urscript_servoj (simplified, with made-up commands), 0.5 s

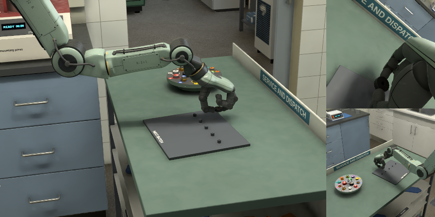R joints 14 19 78 6 -59 -10, 708 -122 912, 3 -1 -100, 99 -10 3, 11, tips 22 35 129, 23 76 131, 8 53 79, -13 49 71. Torso joints 788. Base. Camera 75 -1654 1640, 25 88 -39, 96 -29 -3
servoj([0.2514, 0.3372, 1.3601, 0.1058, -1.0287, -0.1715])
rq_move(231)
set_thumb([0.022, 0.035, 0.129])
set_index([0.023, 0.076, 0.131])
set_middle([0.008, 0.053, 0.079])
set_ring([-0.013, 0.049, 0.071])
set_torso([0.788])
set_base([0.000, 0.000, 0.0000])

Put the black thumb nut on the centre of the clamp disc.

servoj([0.0994, 0.3477, 1.5354, 0.0434, -1.2117, -0.0610])
rq_move(255)
set_thumb([0.023, 0.041, 0.126])
set_index([0.025, 0.068, 0.127])
set_middle([0.008, 0.054, 0.076])
set_ring([-0.013, 0.052, 0.068])
set_base([0.000, 0.000, -0.0001])
